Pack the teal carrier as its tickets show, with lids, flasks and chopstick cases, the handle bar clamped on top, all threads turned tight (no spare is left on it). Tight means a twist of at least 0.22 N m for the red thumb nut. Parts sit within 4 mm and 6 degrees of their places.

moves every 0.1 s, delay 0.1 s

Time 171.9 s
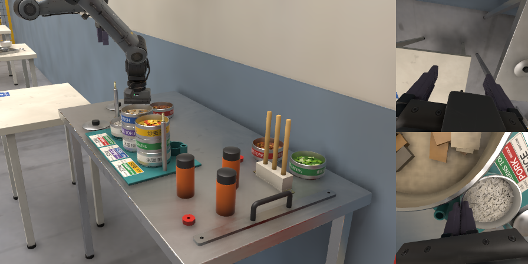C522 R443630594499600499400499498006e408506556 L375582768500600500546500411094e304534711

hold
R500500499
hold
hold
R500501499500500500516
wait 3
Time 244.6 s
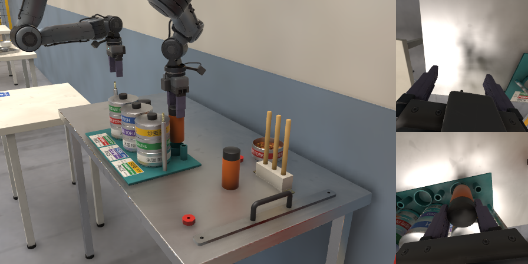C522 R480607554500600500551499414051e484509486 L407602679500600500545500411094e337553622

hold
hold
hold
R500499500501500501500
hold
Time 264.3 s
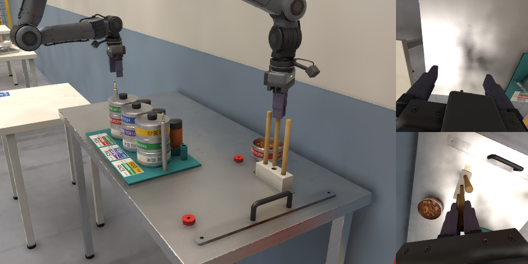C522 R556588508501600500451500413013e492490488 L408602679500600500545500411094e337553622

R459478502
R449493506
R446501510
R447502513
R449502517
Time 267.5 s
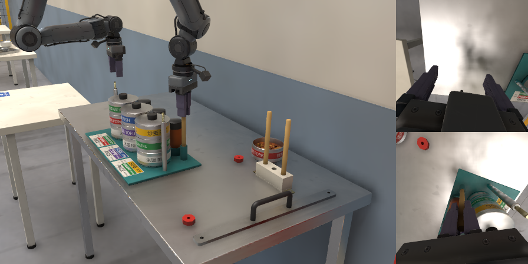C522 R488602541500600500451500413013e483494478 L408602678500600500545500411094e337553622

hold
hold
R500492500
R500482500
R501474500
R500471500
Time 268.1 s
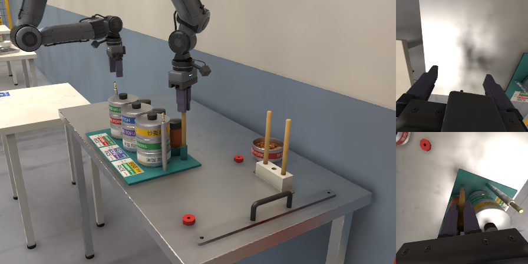C522 R488597541500600501451501413013e482492477 L408602678500600500545500411094e337553622

R500476500
R500484500
R500492500
R500497500
hold
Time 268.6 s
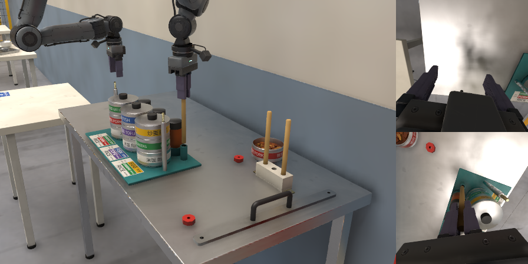C522 R488587541500600501451501413013e481488474 L408602678500600500545500411094e337553622

hold
hold
R500503500
R500505500
R499506501
R500505501
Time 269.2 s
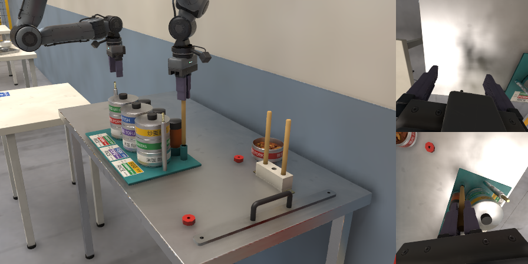C522 R488589541500600500451500413013e481489475 L408602678500600500545500411094e337553622

R500505500
R500506500
R500506500
R500505500
R500505500
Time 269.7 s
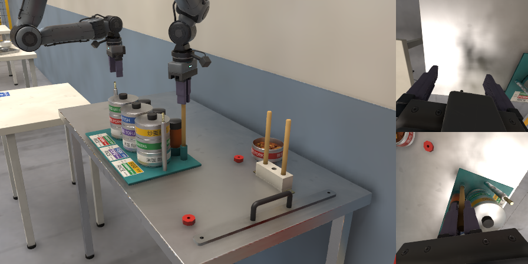C522 R488592541500600500451500413013e481490475 L408602679500600500545500411094e337553622

R500506500e503499504
R500506500e503499503
R500505500
R500505500
R500505500
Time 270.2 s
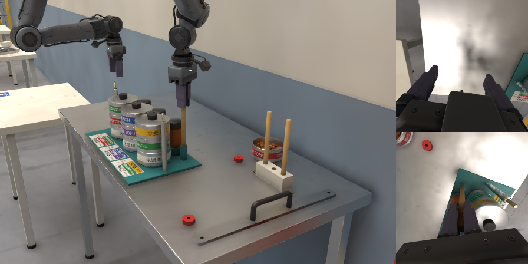C522 R488595541500600501451501413013e482491476 L408602678500600500545500411094e337554622

R500505500
R500506500
R500506500
R500505500
R500505500
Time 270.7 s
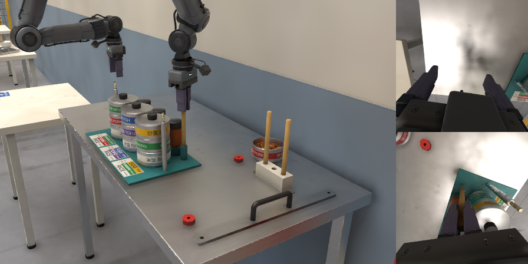C522 R488598541500600500451501413013e483492477 L408602679500600500545500411094e337553622

R500505500
R500505500
R500506500
R500506500
R500505500
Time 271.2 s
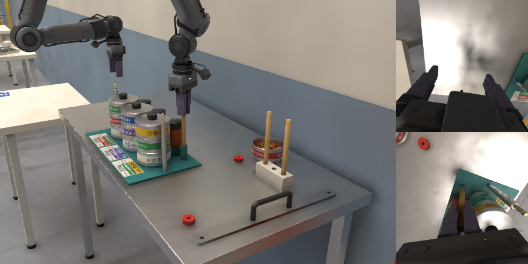C522 R488601541500600500451500413013e483493477 L408602678500600500545500411094e337553622

R500505500
R500505500
R500500500
hold
hold
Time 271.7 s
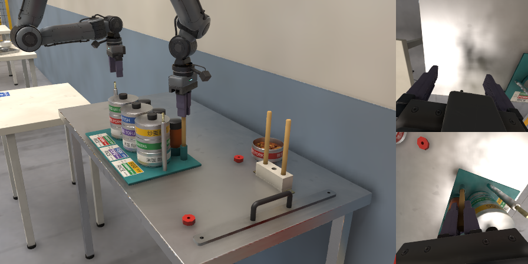C522 R488602541500600500451501413013e483494478 L408602678500600500545500411094e337554622

R500500500
hold
hold
R500500500500500500517
hold
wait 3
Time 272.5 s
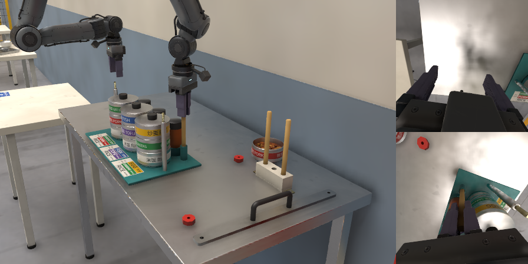C522 R488602541500600500451501413020e483494478 L408602678500600500545500411094e337553622

hold
hold
R503495498
R508486495
R519483489
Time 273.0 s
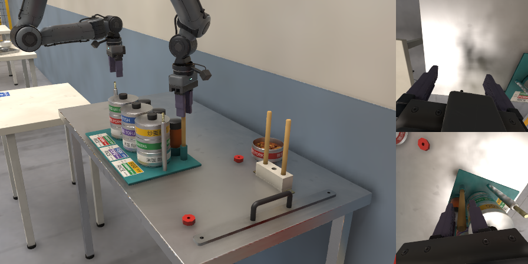C522 R489600541500600501451501413030e483493477 L408602679500600500545500411094e337553622

R532485482
R541487478
R543489476499500500500
R544491475
R544491474
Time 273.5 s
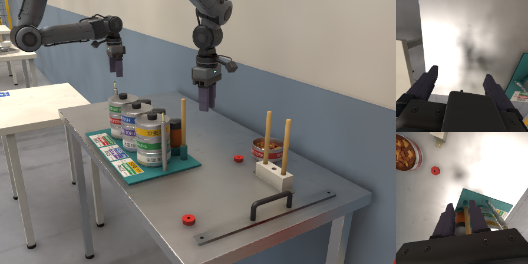C522 R509593530500600500451500413030e480488473 L408602678500600500545500411094e337553622

R544491475
R544491475
R544491475
R545492475
R544494475e515499515
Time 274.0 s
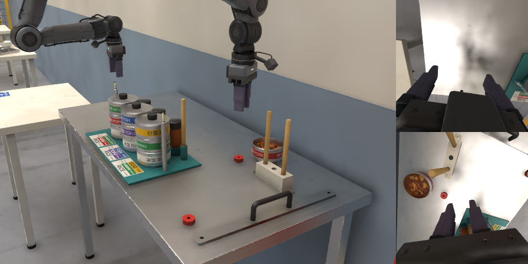C522 R534588515500600500451500413030e481486474 L408602678500600500545500411094e337553622

R544497475
R544498476
R541500477
R533501481
R523501487499500500500
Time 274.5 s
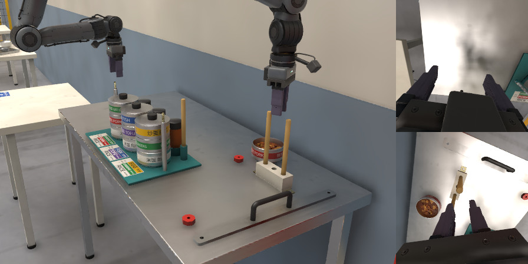C522 R559587502500600500451500413030e492488489 L408602679500600500545500411094e337554622

R512501492
hold
hold
hold
R501501500
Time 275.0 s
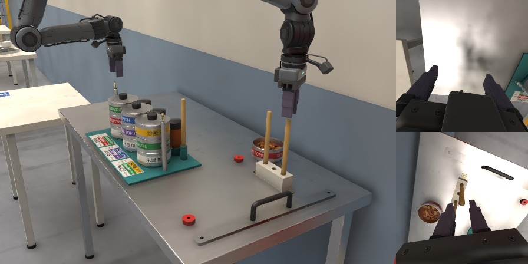C522 R562587500500600500451499413030e495489492 L408602678500600500545500411094e337554622

R501507499
R500514499501500500500
R500521500
R501525501
R500526500
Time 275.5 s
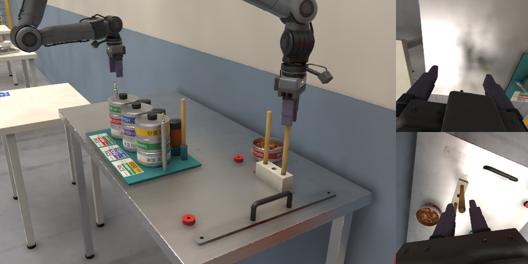C522 R562594499500600500451500413030e495492495 L408602678500600500545500411094e337554622

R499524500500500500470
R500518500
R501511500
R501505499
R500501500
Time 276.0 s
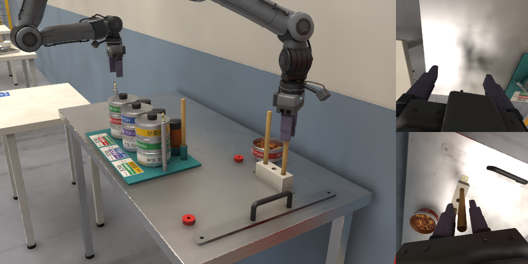C522 R562604499500600500451500413027e497499502 L408602679500600500545500411094e337554622

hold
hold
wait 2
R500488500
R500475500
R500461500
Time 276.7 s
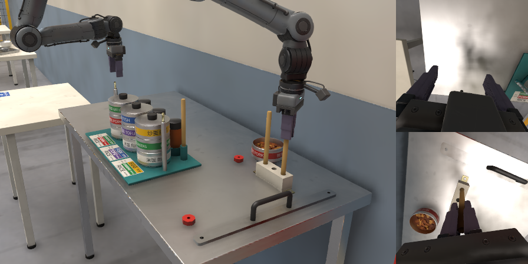C522 R562602500500600500451500413013e496498500 L407602679500600500545500411094e337554622

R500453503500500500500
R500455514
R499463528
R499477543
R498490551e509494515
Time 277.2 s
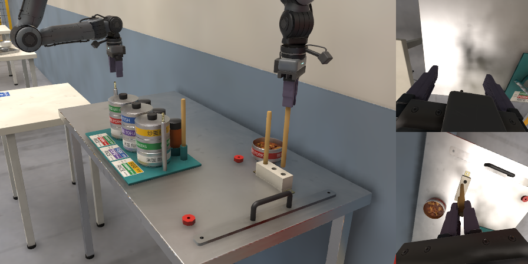C522 R562579506501600500451501413013e494486491 L408602678500600500545500411094e337554622

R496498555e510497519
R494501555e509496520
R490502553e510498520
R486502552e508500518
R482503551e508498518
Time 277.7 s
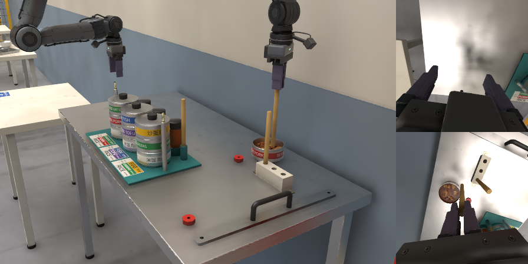C522 R559577535500600500451500413013e499484501 L408602679500600500545500411094e337553622

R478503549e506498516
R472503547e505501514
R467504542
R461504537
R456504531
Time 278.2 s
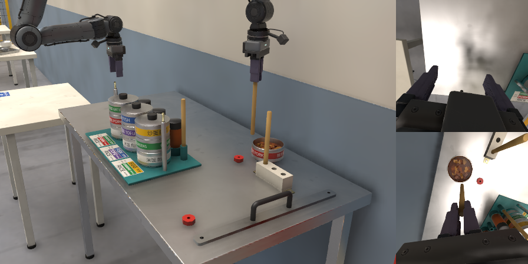C522 R545579562500600500451500413013e502484509 L408602679500600500545500411094e337553622

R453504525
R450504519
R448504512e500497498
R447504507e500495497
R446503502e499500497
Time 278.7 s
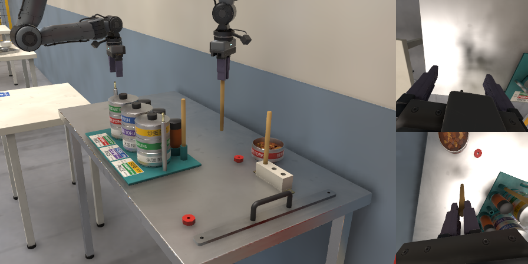C522 R518581575501600500451500413013e502486509 L408602679500600500545500411094e337553622

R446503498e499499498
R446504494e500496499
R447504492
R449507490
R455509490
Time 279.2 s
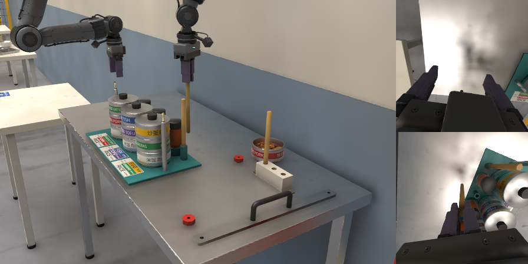C522 R488583573501600500451501413013e501486507 L408602678500600500545500411094e337554622

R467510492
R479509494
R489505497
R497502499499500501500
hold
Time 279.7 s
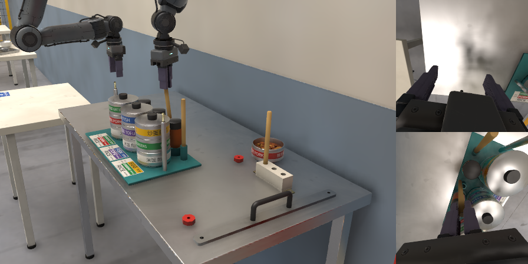C522 R472588570501600501451501413013e501491507 L408602679500600500545500411094e337554622

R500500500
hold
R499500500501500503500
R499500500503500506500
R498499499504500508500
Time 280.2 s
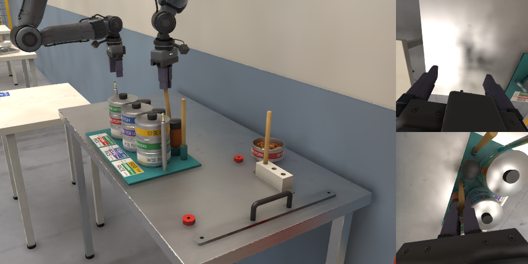C522 R472588569499600501451500413013e500491507 L408602679500600500545500411094e337554622

R497500499504500509500
R497504499503500507500
R499508499
R499512501
R500516501
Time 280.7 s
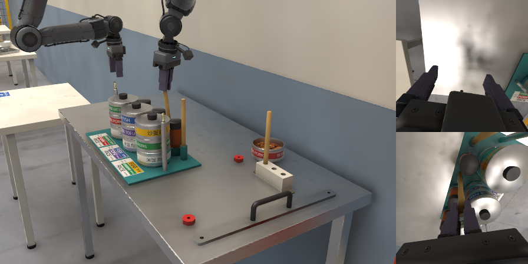C522 R471589569488599506451499413013e498492500 L408602678500600500545500411094e337554622

R500518501e500506504
R500518500
R501520498500501499500
R500523498
R500520499500500498500
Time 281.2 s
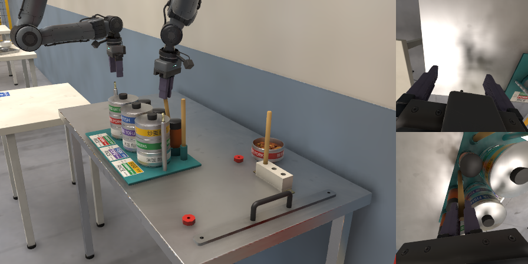C522 R471597569487599506451498413014e498495502 L408602678500600500545500411094e337553622

R500520498
hold
hold
hold
R500500498
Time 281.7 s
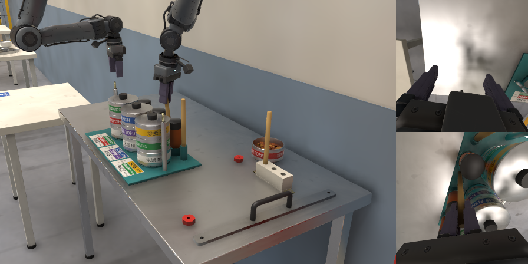C522 R471600569488599506451499413013e497497503 L408602678500600500545500411094e337553622

R500491498
R500478500
R501472500
R501477500
R499484499
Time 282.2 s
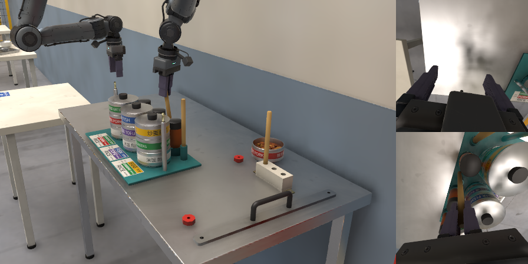C522 R471592569489599506451500413013e497493500 L408602679500600500545500411094e337553622

R500492500
R500498500
hold
hold
R499500501501500501500
R498500502502500503500
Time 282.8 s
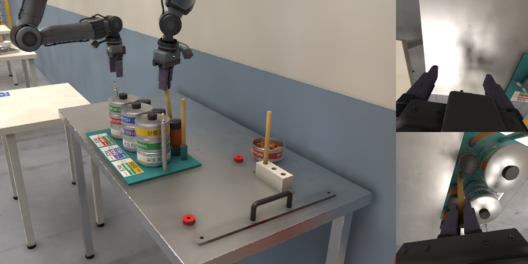C522 R471588569488599506451499413013e498491500 L408602679500600500545500411094e337553622

R497500502504500506500
R497500503505500507500
R496501503505500506500
R497503503503500504500
R498505502
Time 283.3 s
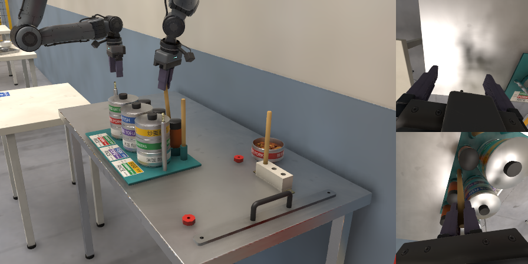C522 R470588570480597511451500413014e496491496 L408602678500600500545500411094e337553622

R499506502
R498506501
R498506500e500501501
R499506500e501499502
R499506501e500502500
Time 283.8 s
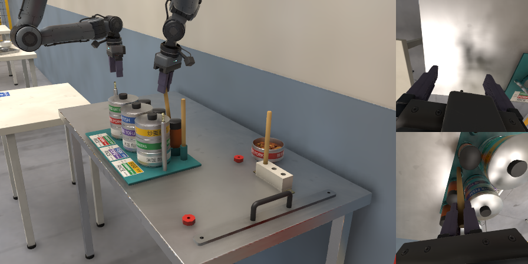C522 R469591570480597512451500413013e496492496 L408602678500600500545500411094e337553622

R499506501e499504500
R499506500e499503500
R499506500
R499506500
R499506501
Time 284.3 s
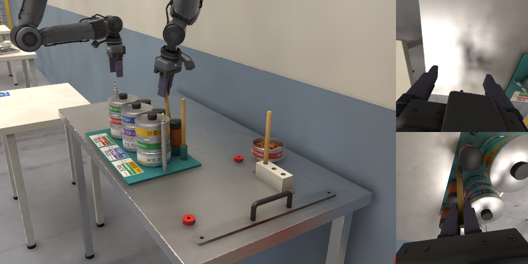C522 R470595570480597512451500413013e496494497 L408602678500600500545500411094e337553622

R499506501
R499505501
R498505501
R498506501
R499506500
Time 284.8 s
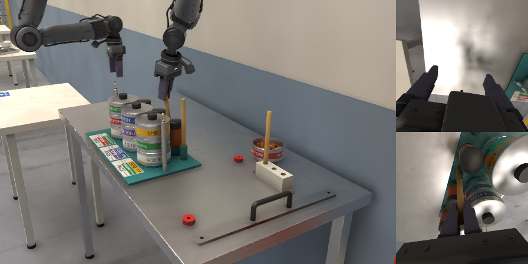C522 R470597570480597512451500413013e496495498 L408602678500600500545500411094e337553622

R499506500
R499506501
R499506501
R499506501
R499500500500500500500
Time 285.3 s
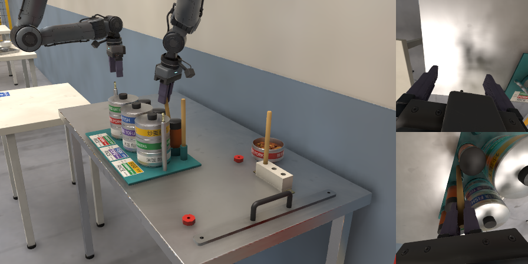C522 R470600570479597512451500413013e496497498 L408602678500600500545500411094e337553622

R499500500
R500500500501500501500
hold
hold
hold
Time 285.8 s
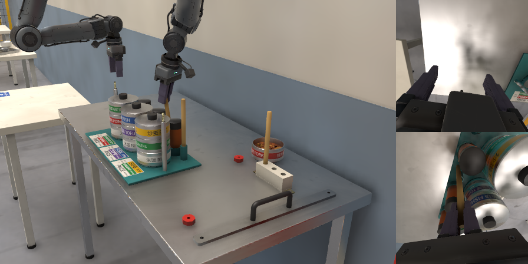C522 R470600570479597512451500413013e495497498 L408602678500600500545500411094e337553622

R499501501501501501500
R498502501501501502500
hold
hold
R500500500500500500500
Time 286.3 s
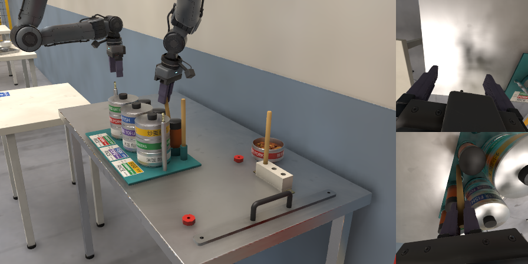C522 R470600570479597512450500413013e495497498 L408602678500600500545500411094e337553622

hold
R500500500
hold
R500500500500500500517
hold
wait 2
